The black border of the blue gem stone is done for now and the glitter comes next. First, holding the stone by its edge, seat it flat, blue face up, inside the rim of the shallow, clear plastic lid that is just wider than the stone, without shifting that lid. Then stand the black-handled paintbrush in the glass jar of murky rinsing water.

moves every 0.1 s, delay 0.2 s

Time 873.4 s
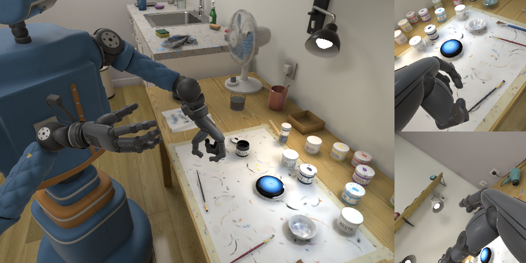C536 R466579372584486552553497415096t517487622i529606624m506607625r482607621e366633328 L503637397477591465403476501008t517471608i525436609m506456575r487460567e480618486

L493517497499483494500
L494514497499484494500
L495512498500486494500e493510488
L496509499500487495500e496507488
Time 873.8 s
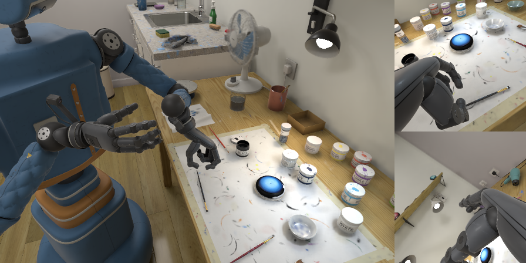C536 R466579372584486552553497415096t517487622i529606624m506607625r482607621e366633328 L501644395493591458404483480008t517471608i525436609m506456575r487460567e476624483

L498505499500491497500e496505490
L498502499501495498500
hold
L499500501
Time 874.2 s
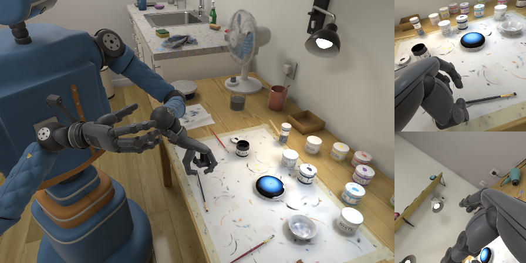C536 R466579372584486552553497415096t517487622i529606624m506607625r482607621e367633328 L500649394507590458408489462008t517471608i525436609m506456575r487460567e473628479

L500499501500500500500
hold
L499499500
L499502500
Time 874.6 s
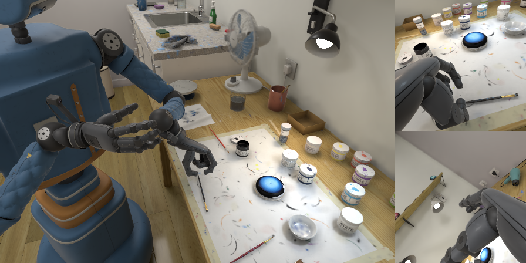C536 R466579372584486552553497415096t517487622i529606623m506607625r482607621e366633328 L500649394508591459409490460008t517471608i525436609m506456575r487460567e472628478

L498506501
L498511501
L499515501
L499515501
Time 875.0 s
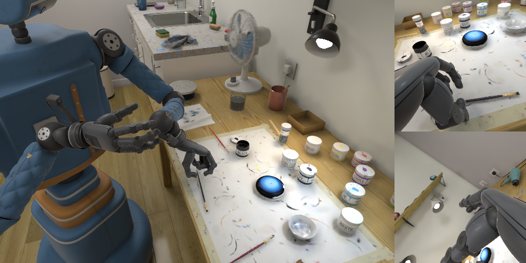C536 R466579372584486552553497415096t517487622i529606623m506607625r482607621e366633328 L500652394508591459409490460008t517471608i525436609m506456575r487460567e471629479

L499513501
L499508500
L499504500
hold
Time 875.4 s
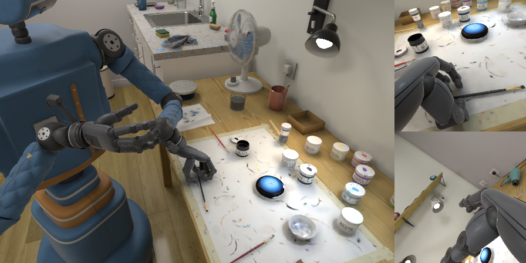C536 R466579372584486552553497415096t517487622i529606623m506607625r482607621e366633328 L500658394508591459409490460008t517471608i525436609m506456575r487460567e470631480

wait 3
Lt500494500i499505500
hold
Lt500495500
Li500505500
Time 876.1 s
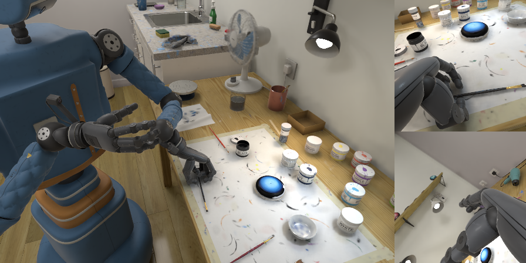C536 R466579372584486552553497415096t517487622i529606623m506607625r482607621e366633328 L500659394508591459409490460005t517469608i525438609m506456575r487460567e469631480

Lt500499500i500505500
Lt500499500i500505500
Lt500497500i500505500
Lt500497500i500505500
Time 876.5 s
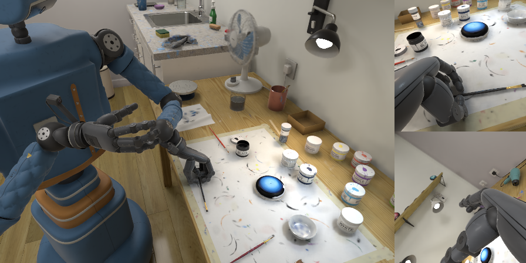C536 R466579372584486552553497415096t517487622i529606623m506607625r482607621e366633328 L500659394508591459409490460000t518465607i525445609m506456575r487460567e469631480

Lt500496500
Lt500496500
L499498501t500499499i500502498m500500499r500500499
L500496501t500497498i500504497m500500497r500500497
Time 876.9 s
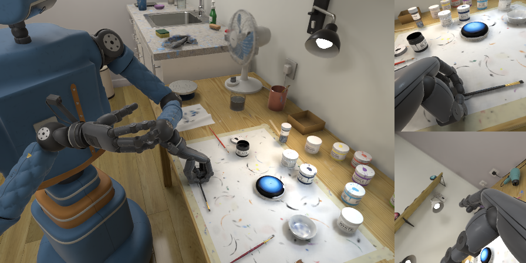C536 R466579372584486552553497415096t517487622i529606624m506607625r482607621e366633328 L500659394508591459409490460000t518463608i524448610m506456575r487460567e469631480

L500493500t500498498
L499490500t500498499i500503498m500500497r500500497
L498488500m500500497r500500497e505496497
L499487500m500500497e506495496
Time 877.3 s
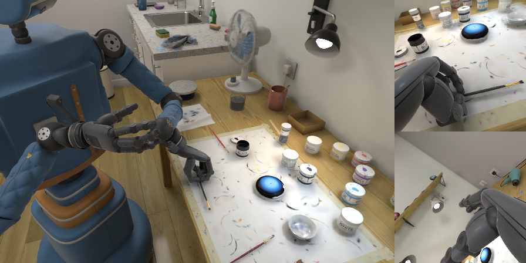C536 R466579372584486552553497415096t517487622i529606624m506607625r482607621e366633328 L500657394508591459409490460000t517464607i524449609m506456572r487460564e470631480

L499486500r500499498e505496496
L499486500
L499489500
L499494500
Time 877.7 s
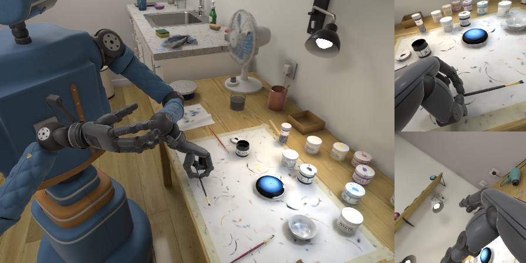C536 R466579372584486552553497415096t517487622i529606623m506607625r482607621e367633328 L500652394508591459409490460000t517464607i524449609m506456569r487459561e472629479

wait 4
L499499501
hold
L500499501
hold
hold
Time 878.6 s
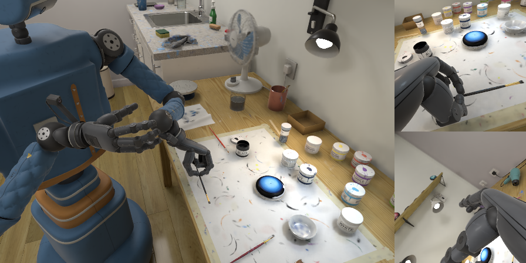C536 R466579372584486552553497415096t517487622i529606624m506607625r482607621e367633328 L500650394508591459409490460000t517464607i524449609m506456569r487459561e472629479

hold
L499496500501501500500
L500493502502503500500
L502488506504507499500
L506483513507510499500
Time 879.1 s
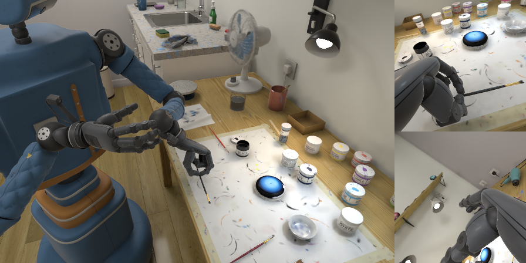C536 R466579372584486552553497415096t517487622i529606624m506607625r482607621e367633328 L500649394508591460408490461000t517464607i524449609m506456569r487459561e473628479

L512478523509512500500
L516475533510512500500
L519475539510512500500e514472534
L520477541510511501500e511470537
